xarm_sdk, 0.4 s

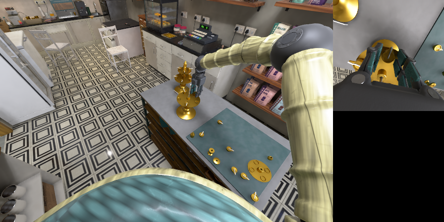R 883 112 1039, 0 0 -100, -49 -87 0, 40. Base. Camera 123 30 1642, 62 26 -74, 39 -92 0
arm.set_servo_cartesian([882.7, 112.4, 1039.2, -179.9, -0.1, -29.5])
arm.set_gripper_position(307)
base.move(0.0, 0.0, 0.0)

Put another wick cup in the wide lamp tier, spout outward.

arm.set_servo_cartesian([884.3, 111.8, 1048.3, -179.9, -0.1, -29.7])
arm.set_gripper_position(310)
base.move(-0.1, 0.0, 0.0)
